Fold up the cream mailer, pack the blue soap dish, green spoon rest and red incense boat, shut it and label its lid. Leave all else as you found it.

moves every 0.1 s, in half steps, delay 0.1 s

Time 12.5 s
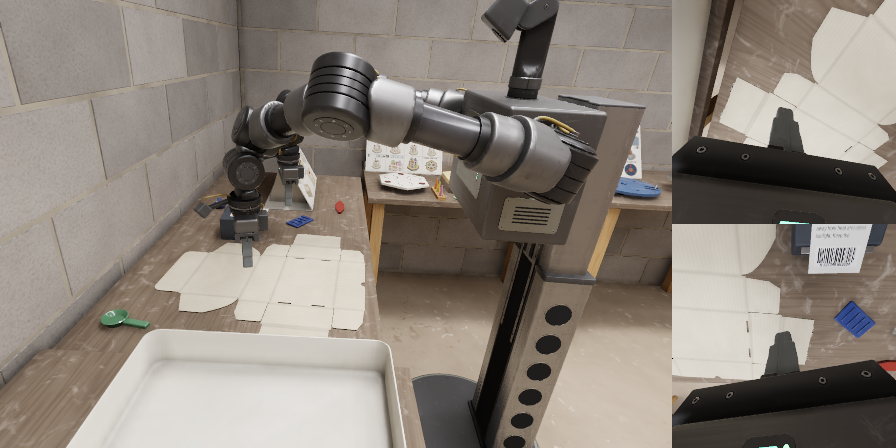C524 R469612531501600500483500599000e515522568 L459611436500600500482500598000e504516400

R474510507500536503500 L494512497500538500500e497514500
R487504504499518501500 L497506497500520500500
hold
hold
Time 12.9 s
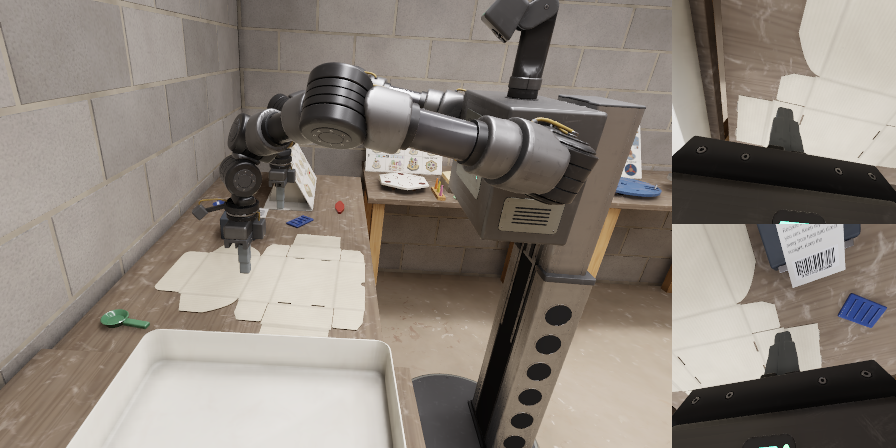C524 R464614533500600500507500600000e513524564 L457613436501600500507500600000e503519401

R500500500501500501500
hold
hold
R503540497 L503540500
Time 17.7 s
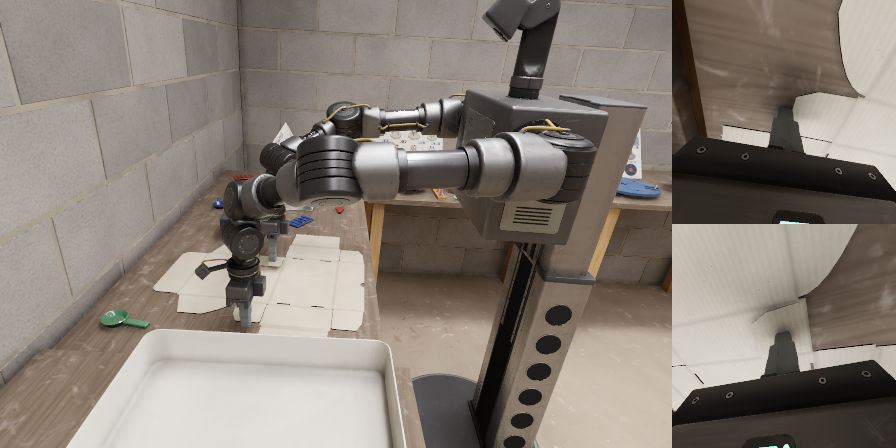C524 R462642500499599488506512599000e509549541 L458644430500600499506501600000e501544399

L499496517
L499492514
L499486514
L499478517
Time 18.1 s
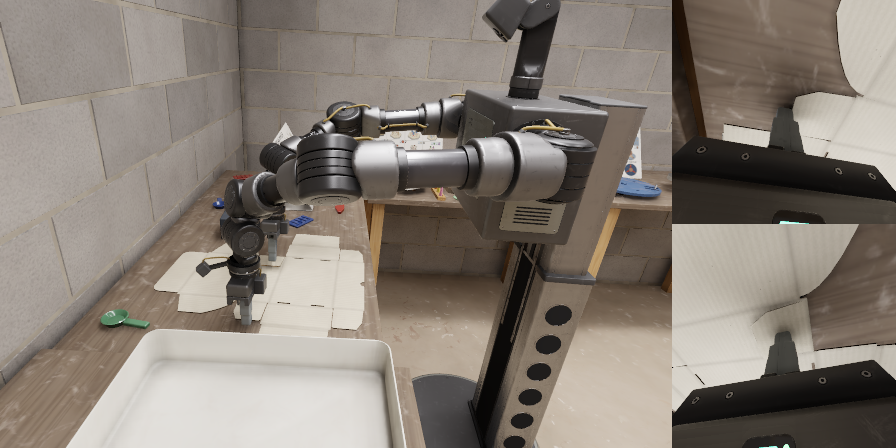C524 R462642501499599489506512599000e509548541 L458643430500600499506501600000e501543400

L499470520
L500466524
L500466530
L501466537
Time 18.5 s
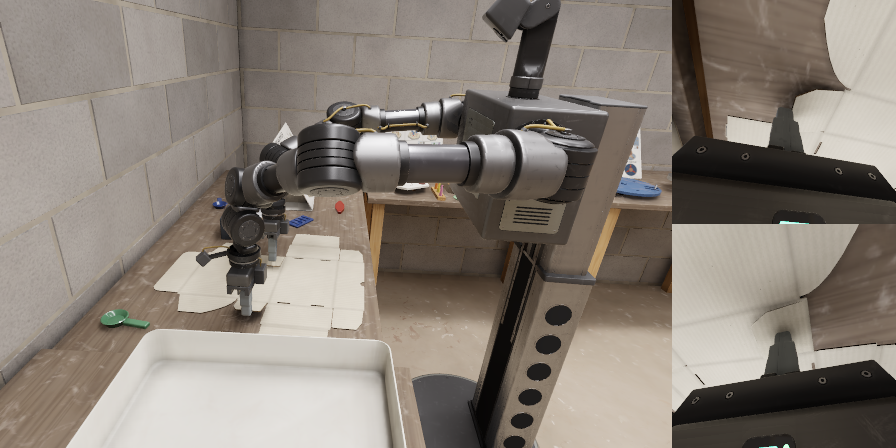C524 R462642501499599489506511599000e509549541 L458637432500600499506501600000e501540399

L501468545
L503478557
L504492567
L504510580507502499500
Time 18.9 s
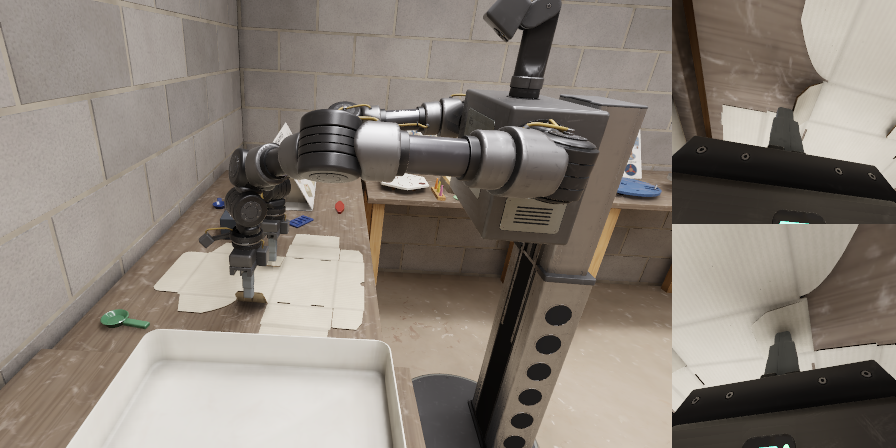C524 R462642501499599489506511599000e509549540 L459630440500600499506501600000e501535403

L502514577510500499500
R502510496 L501524567513500499500
L503538560516500499500
L502548544513500499500
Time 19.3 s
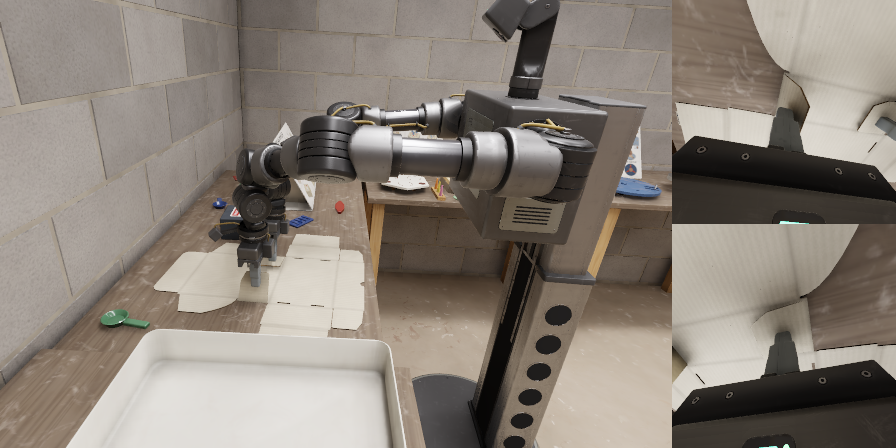C524 R462642501499599488506512599000e509549541 L459634454500600506507494600000e500538411

L501548531510500499500
L499540517506500500500
R502506496 L498524507
R501484499503500500500 L499490499497500500500
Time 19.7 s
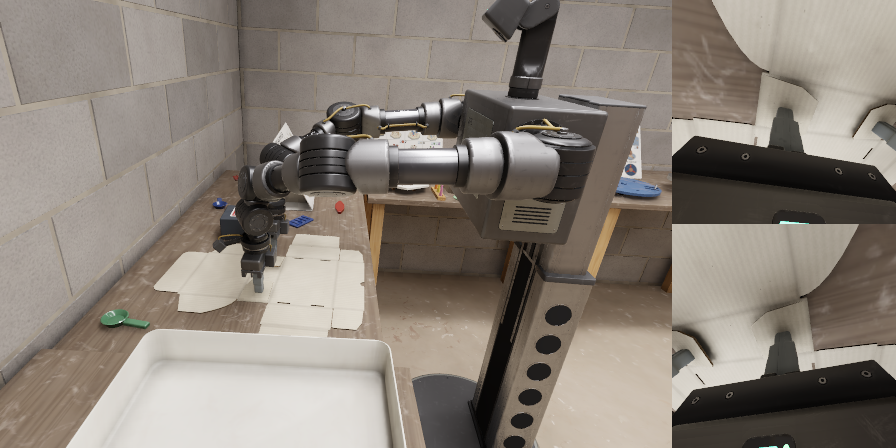C524 R462642501499599488506512599000e509548541 L460642460501599512506488599000e500546414

R501456499507500499500 L499456496493500501500
R501422507511500501500 L497422494490500501500
R509408513513500499500 L508410490487500501500
R544428516511500498500e501432531 L542428484487500501500
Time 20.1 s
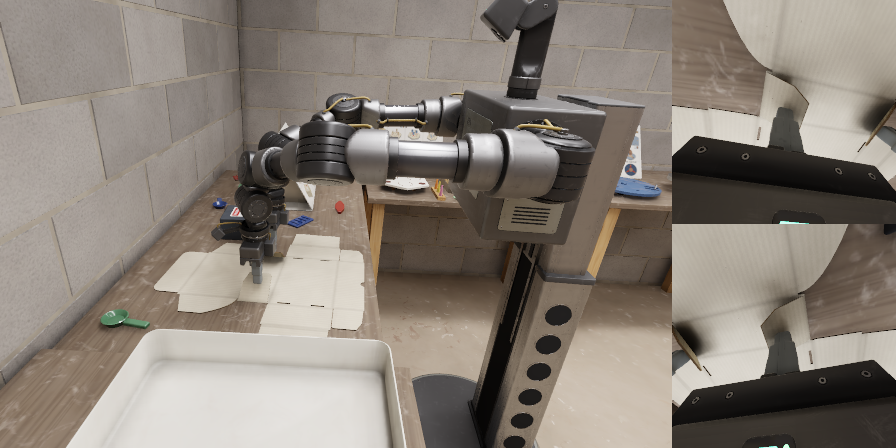C524 R462632501499600494506506600000e509542540 L459632459500600507506493600000e500540414

R584462518509500498500e504454561 L578462478490500501500e504448451
R605490532507500499500 L594488464494500500500e505460434
R604500543 L597500453496500498500e505482425
R599510556 L595510447e507500421
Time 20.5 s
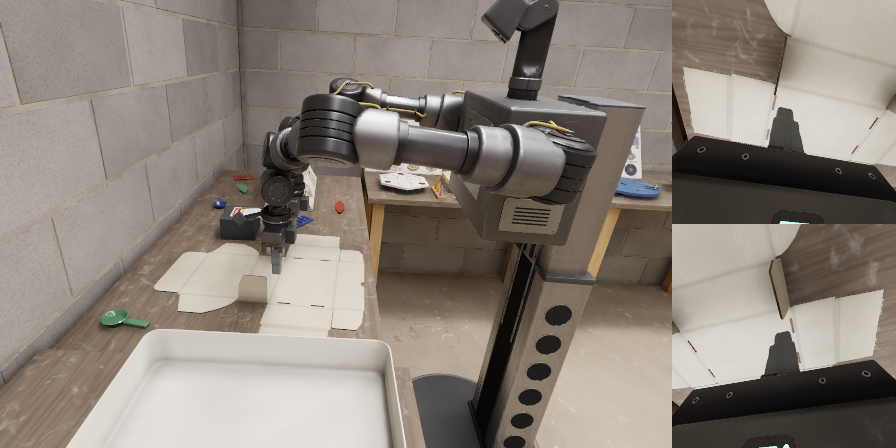C524 R479625506499600500506500600000e510532551 L474625453499600500506500600000e501529406

R596516559 L591516442e510508421
R595520560 L588520439e512508424
R596518561 L588520439e514510428
R595520560 L589520441e515512436
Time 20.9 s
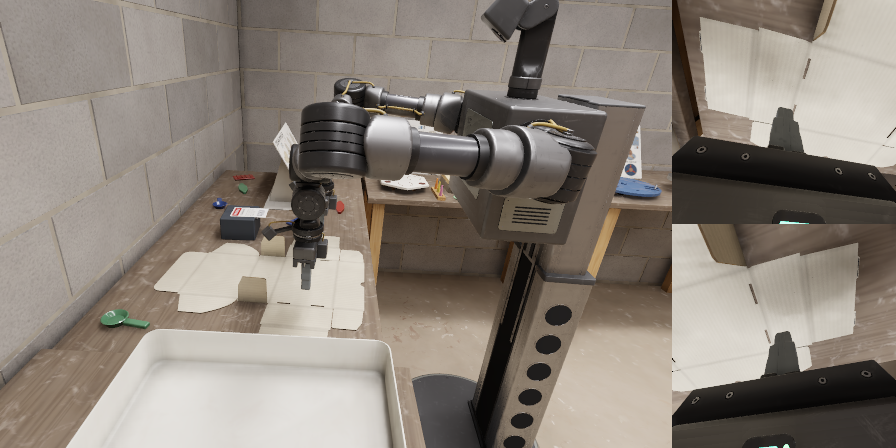C524 R498628518499600500506500600000e514533569 L493628442499600500507500600000e503530391

R592522557 L588522445e514514444
R579532542 L576530461
R558538523 L556532482
R533530510 L532524493
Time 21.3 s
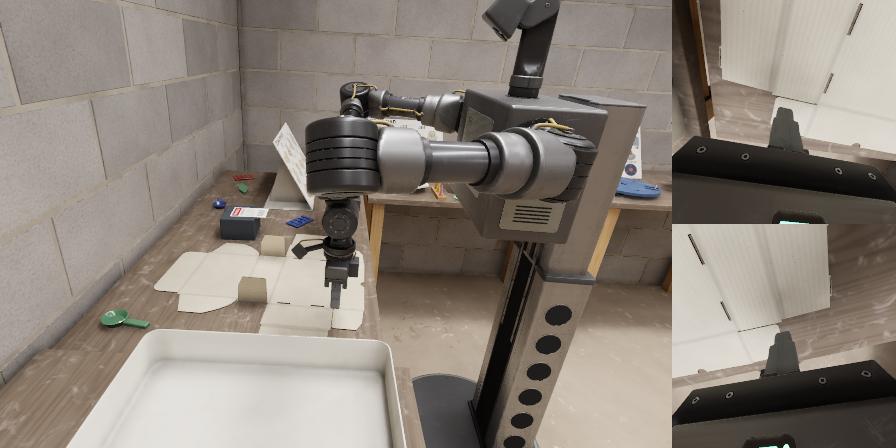C524 R515633528499600500506500600000e519537582 L509633432500600500506500600000e505533380

R514514504 L513512496
hold
hold
hold
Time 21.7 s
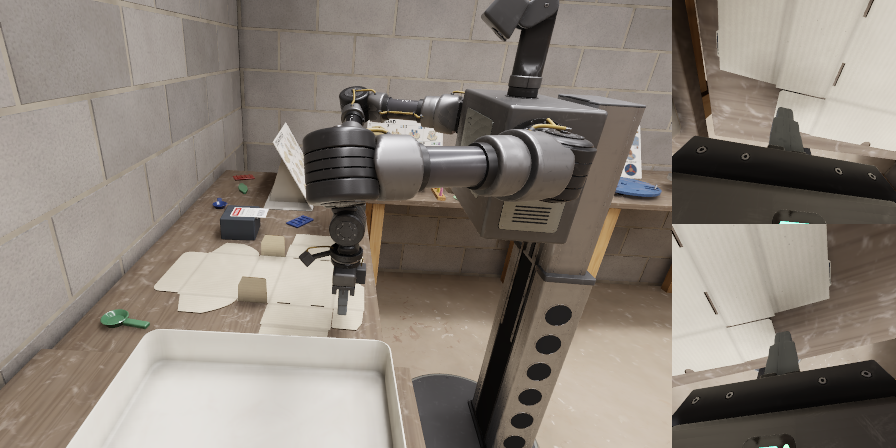C524 R518636529500600500506500600000e519540583 L512635432500600500506500600000e505536379

hold
R500524500 L501524501
R501546499 L503546500
R500544500 L503546497
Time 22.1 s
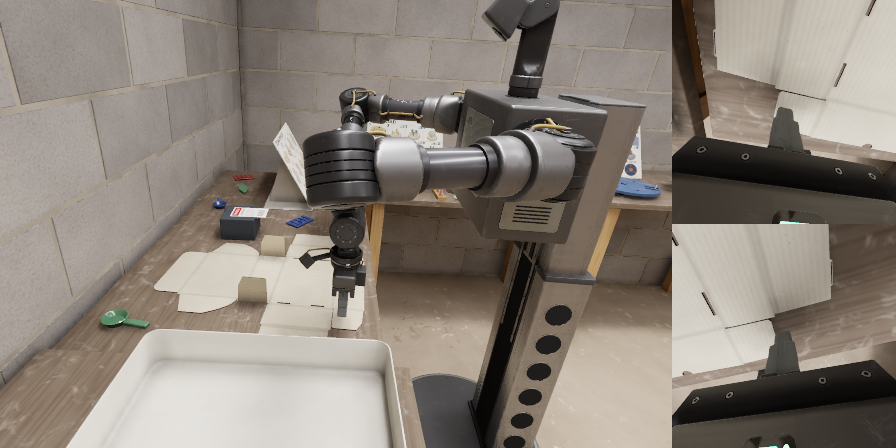C524 R519639529500600500506500600000e519541583 L512638432500600500506500600000e505537379

R499528499 L499528499
R500516500 L500514500
R503510500 L503510500
hold
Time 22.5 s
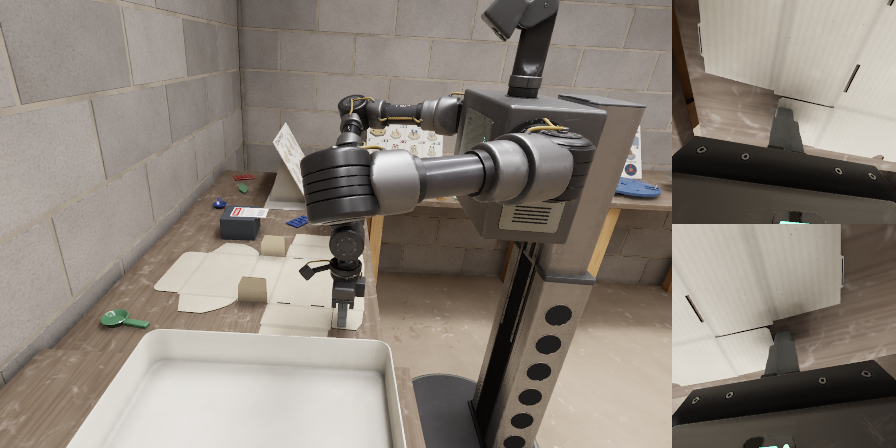C524 R518644529500600500506500600000e519547583 L512644432500600500506500600000e505543380

hold
R499502487 L500504500
R498502474 L500506500
R498502474
